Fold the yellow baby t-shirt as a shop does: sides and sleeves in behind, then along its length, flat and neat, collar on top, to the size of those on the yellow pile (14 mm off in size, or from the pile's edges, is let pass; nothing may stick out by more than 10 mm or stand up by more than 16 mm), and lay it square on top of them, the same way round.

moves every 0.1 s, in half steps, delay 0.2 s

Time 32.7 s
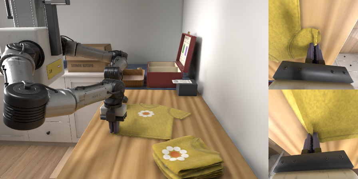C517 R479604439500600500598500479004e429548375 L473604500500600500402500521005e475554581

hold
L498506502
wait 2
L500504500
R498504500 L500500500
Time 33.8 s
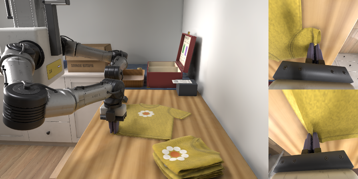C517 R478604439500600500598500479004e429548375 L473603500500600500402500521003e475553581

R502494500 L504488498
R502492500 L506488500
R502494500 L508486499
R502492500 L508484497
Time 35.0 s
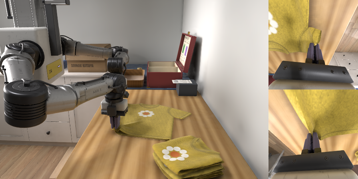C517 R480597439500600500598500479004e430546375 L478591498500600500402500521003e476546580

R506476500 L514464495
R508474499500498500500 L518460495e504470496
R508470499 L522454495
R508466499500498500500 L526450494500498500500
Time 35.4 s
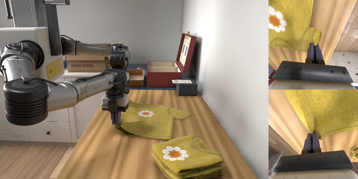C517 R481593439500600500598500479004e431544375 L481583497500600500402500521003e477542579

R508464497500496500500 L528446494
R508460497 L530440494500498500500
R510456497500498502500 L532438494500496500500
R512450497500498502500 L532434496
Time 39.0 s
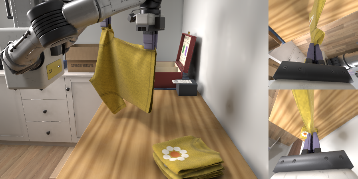C517 R514520433500600500561500579004e447499393 L470501468500600500439500421003e454474546

R502500506500484500500 L485500479500484500500
R502500506500484500500 L487500481500484500500
R503500508500486500500 L487500483500486500500
R502500506500486500500 L489498483500486500500
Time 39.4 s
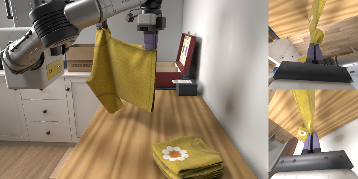C517 R514520434500600500551500586004e448499394 L467502464500600500449500414003e451473542

R500502506500488500500 L489498485498488500500
R500500504500488500500 L491500485500490500500
R500500506500490500500 L491500487500490500500
R500500504500490500500 L491500489500490500500
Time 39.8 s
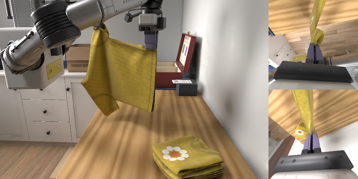C517 R515520436500600500543500590004e449499394 L465501460500600500457500410003e449472539

R500500504500492500500 L493500488500492500500
R500500504500492500500 L493500490500492500500
R500500504500492500500 L495500490500492500500
R500500504500494500500 L495500492500494500500
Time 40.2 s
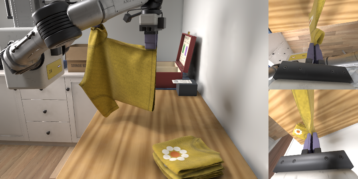C517 R515520437500600500537500593004e449499395 L463501458500600500463500407003e448472536

R500500504500494500500 L495500492500494500500
R500500504500494500500 L495500492500494500500
R500500504500494500500 L495500492500494500500
R500498504500494500500e498492502 L495500492
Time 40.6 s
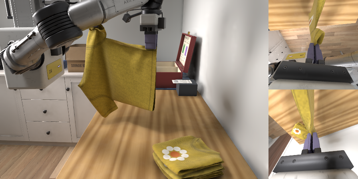C517 R515520437500600500533500594004e450499395 L462501456500600500467500406003e447472535

L496500494500496500500
L498500496
R502502500500498500500
hold
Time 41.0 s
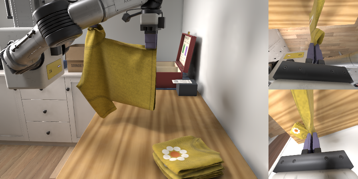C517 R515520438500600500531500595004e450498395 L461502455500600500469500405003e446472533

hold
hold
hold
hold
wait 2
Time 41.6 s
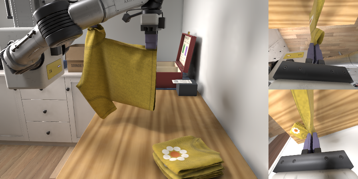C517 R515520438500600500530500595004e450499396 L461501455500600500469500405003e446472533

hold
hold
hold
hold
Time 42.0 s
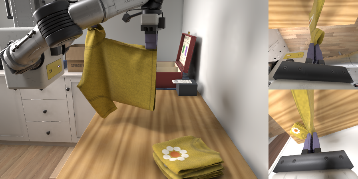C517 R515520438500600500530500595004e450499396 L461501455500600500469500405003e446472533

hold
R500502502 L500502502
R500506504 L502506504
R500508506 L502508506
R503508508 L503508508
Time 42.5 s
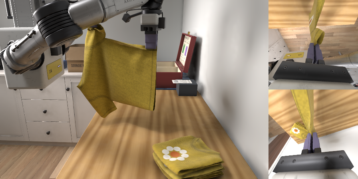C517 R515520438500600500530500595004e450499396 L461502455500600500469500405003e447472534

R503508508 L503508508
R503508508 L503508508
R503508508 L503508508e501496510
R503510508 L503510508
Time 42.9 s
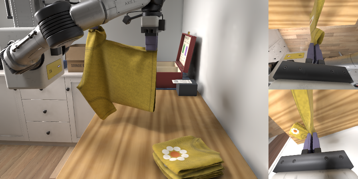C517 R516522440500600500530500595004e451499396 L462504457500600500469500405003e448473536

R505512510 L503512510
R505512512 L503512512
R505512514 L505512514
R503512514 L505512516
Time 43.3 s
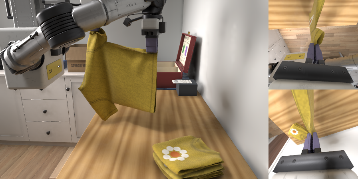C517 R516524442500600500530500595004e452500397 L462506459500600500469500405003e449472539

R505514518 L505512518
R505514520 L505514520
R508514524 L508514524
R508514524 L510514525
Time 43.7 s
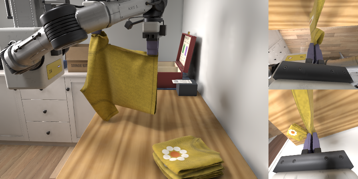C517 R517527445500600500530500595004e454501399 L463508462500600500469500405003e452473543

R508516526 L510514527
R508516528 L510516531
R510516531e513498519 L510518533e510498535
R510520531 L510520533
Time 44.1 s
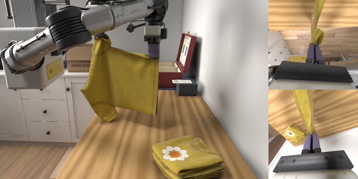C517 R519530450500600500530500595004e456502402 L465512467500600500469500405003e455473549

R510522531 L510522533
R510526531 L510524535
R510526533 L513526537
R510528535 L513530537
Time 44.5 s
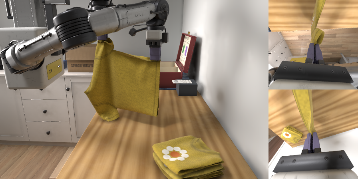C517 R521535456500600500530500595004e460503406 L467516474500600500469500405003e457474556

R512532535 L513532537
R513534537 L513532539
R511534537 L513534543e511508541
R511536539 L513536543e509508541
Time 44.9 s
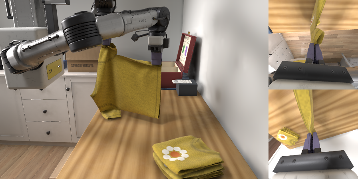C517 R523541464500600500530500595004e464506410 L470522482500600500469500405003e461477565

R513540541 L513538543e511514541
R515542543 L515542545e511518543
R515542543e518512535 L515544547
R513544545 L515544547
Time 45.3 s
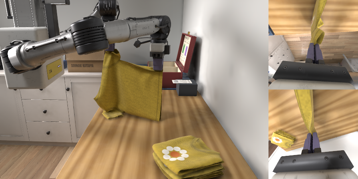C517 R526549472500600500530500595004e468509417 L473530491500600500469500405003e463479573

R513546545 L515544547
R515546545 L515546547
R515544545 L515546547
R513546543 L515546547
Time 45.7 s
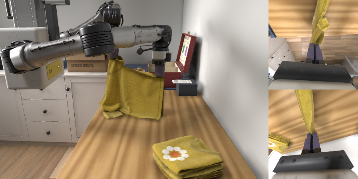C517 R529558482500600500530500595004e472513425 L476540501500600500469500405003e465484583

R513544541 L515544547
R513544541 L513544547e503518540
R513542539 L513544545e501516538
R513540537 L515542543
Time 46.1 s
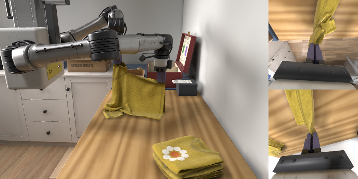C517 R532568491500600500530500595004e475519433 L479549511500600500469500405003e466489592

R510540535 L513542543
R510538535 L513540543
R510538533 L513538541
R510536531e507514540 L513538539
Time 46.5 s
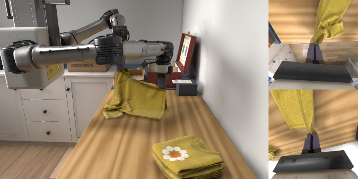C517 R534576498500600500530500595004e478524441 L482558520500600500469500405003e466494599

R510534529e505512538 L513536537
R510530529e505518538 L510534535
R508530528 L510532535
R508526526 L510530533
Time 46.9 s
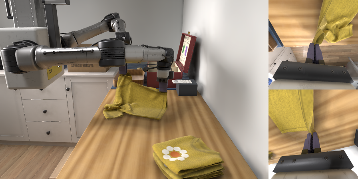C517 R536584505500600500530500595004e479528449 L485566529500600500469500405003e466499606

R508524524 L510528531
R507522522 L510528529e495510520
R505520520 L510524527
R505518518 L508522526
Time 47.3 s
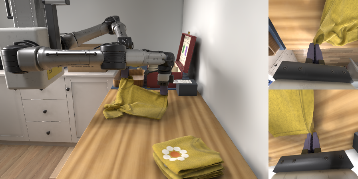C517 R538589510500600500530500595004e479532456 L487573536500600500469500405003e465502611

R505516516 L508522524
R505512516 L507520522
R505510514 L507518522
R503510514 L505516520
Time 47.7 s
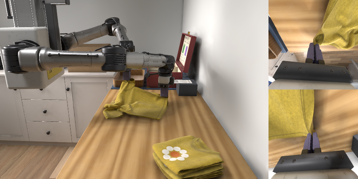C517 R539593514500600500530500595004e479534461 L489577541500600500469500405003e464505614

R503510512 L505514518
R503510510 L505512516
R503508508 L505512516
R503506508 L503512514
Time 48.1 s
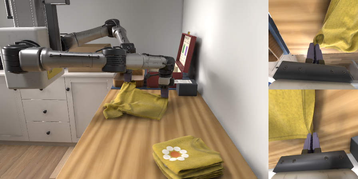C517 R540595516500600500530500595004e478536465 L490581545500600500469500405003e463507617

R504504506 L503510512
R503504508 L503508510
R502504506 L505506510
R500504506 L505506510
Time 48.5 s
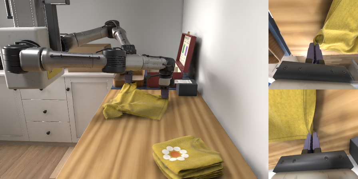C517 R541596518500600500530500595004e478537468 L491583547500600500469500405003e463509619

R502504504 L503506508
R502504504 L502506506
R502504504 L502506506
R500502504 L502506506
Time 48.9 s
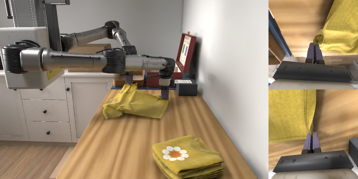C517 R541597519500600500530500595004e478538470 L491584549500600500469500405003e462509620

hold
L500500502
R500500500
hold
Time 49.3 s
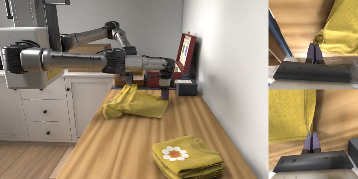C517 R541598520500600500530500595004e477538470 L492585550500600500469500405003e462510621

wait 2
R500502502 L500504504
L501510508
R500504506 L501518514
R501506508 L501524520
R501508512 L504530526
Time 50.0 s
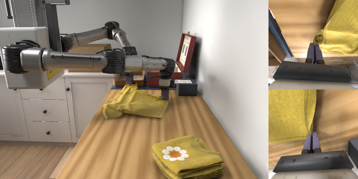C517 R541598520500600500530500595004e477538471 L492586551500600500469500405003e462511622

R501508512 L504536532
R499510516 L502538534
R499510516 L500538532
R499510516 L500534528
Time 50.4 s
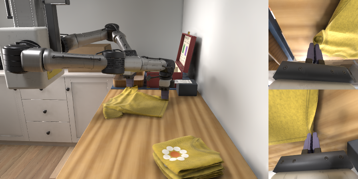C517 R541599523500600500530500595004e476540475 L492593557500600500469500405003e460516626

R501508514 L500530526
R501506512 L499522520
R499502510 L499514514
R500502506 L499510508
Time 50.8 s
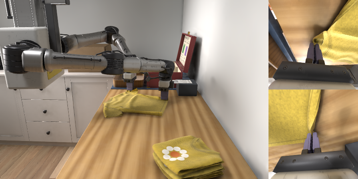C517 R541601526500600500530500595004e475542480 L493600563500600500469500405003e459519629

R500502504 L498508506
hold
hold
hold
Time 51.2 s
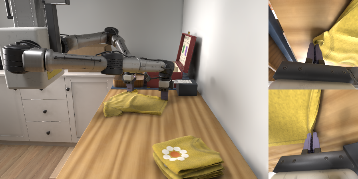C517 R541602527500600500530500595004e474542482 L492602564500600500469500405003e458520630

hold
L500498500
R500498500 L500494500
L500492500
L500492500
R500498500 L500492498
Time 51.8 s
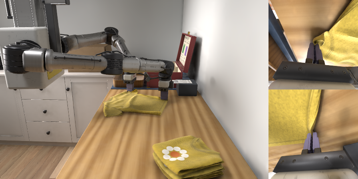C517 R541602527500600500530500595004e474542482 L492601564500600500469500405003e458520630

L498490498
R500498500 L498488498
R500498500 L500486498
R500496500 L500484496
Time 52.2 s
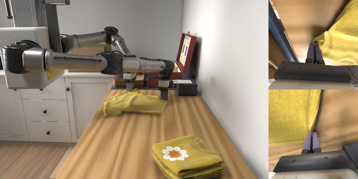C517 R541601527500600500530500595004e475542482 L492599564500600500469500405003e458519630

R500496500 L500484496
R500496500 L498482494
R500496500 L497480492
R500496500 L497478490
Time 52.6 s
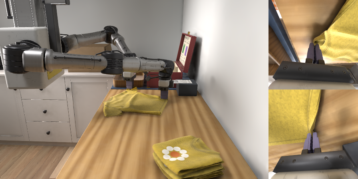C517 R541601527500600500530500595004e475541481 L492596563500600500469500405003e457517630

R500496500 L497478490
R500496500 L495476488
R500494500 L495476486
R500494500 L495476484
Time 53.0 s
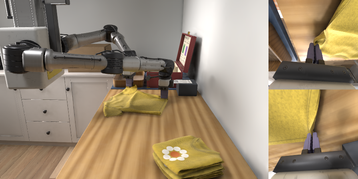C517 R541600527500600500530500595004e475541481 L491591561500600500469500405003e457515629

R500494500502500500500 L495476482
R500496500504500498500 L495474478504498500500e509478481
R500496498508500497500 L492474474508498497500e512470473
R500496494510500497500 L490474469510500497500
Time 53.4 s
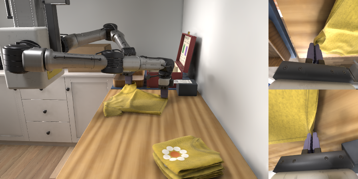C517 R541599527500600501530499595004e475540479 L490586558500600500469500405003e458512627

R500494494510500497500 L487474463510500497500
R497494492510500497500 L487476459510500497500
R497494492510500497500 L487478455510500497500
R497494490512500497500 L487484453510500497500
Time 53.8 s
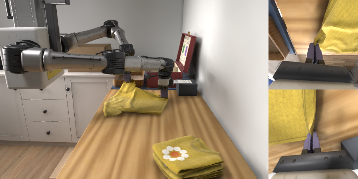C517 R541598526502600507531493595004e477539471 L488581551502600507470508405003e462506619

R497494492514498495500 L485492453512500495500
R497492490516498495500 L485500453516500495500
R495492488518500495500 L484504449518500495500e526482416
R495492488520500495500 L484508449520500495500
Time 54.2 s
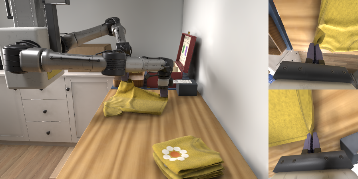C517 R540596525505599516530484594004e478539461 L485578542505599515470516406003e467503607

R497494488520500495500 L485510451520500493500
R497496490520500495500 L485512455520500493500
R497496490520500495500 L487512461518500495500
R497498490514500495500 L490514467512500497500
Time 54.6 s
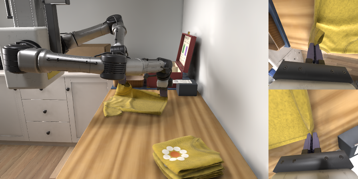C517 R540595522509595528529470591004e478540450 L482580531509595529471531409003e472500589

R497498490508500497500 L490518471508500497500
R498500494506500498500 L490524475506500498500
R498500494506500498500 L492526476504500498500
R498502494e499496488 L495526478504500498500
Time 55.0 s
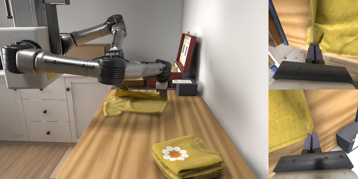C517 R539594520512592537528461588003e477542444 L479583524512592537472539412003e474503578

R500500496504500500500 L495526484
R500500498 L497526492502500500500
L500522496
R500504500498500500500 L500520498498500500500e502508494
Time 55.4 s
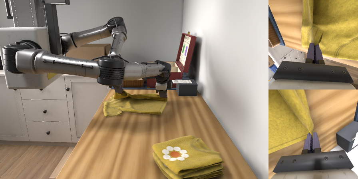C517 R539594519512591539528459587003e477542442 L478589520513591539473541413003e475506573

R500504500496500500500 L498518500496500500500
R500506502496500500500 L500516500494500502500
R500506502494500502500 L500516500
R500508502 L500514500496500502500
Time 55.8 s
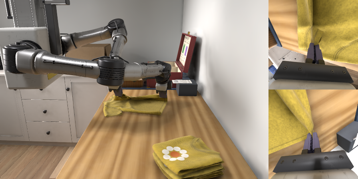C517 R539595519512592538528460587003e477542443 L478593520512592538472540413003e475508572

R500506502496500500500 L500512502496500500500
R500506502496500500500 L500510502496500500500
R500504504 L500510502
R502504502498500500500 L500508502498500500500
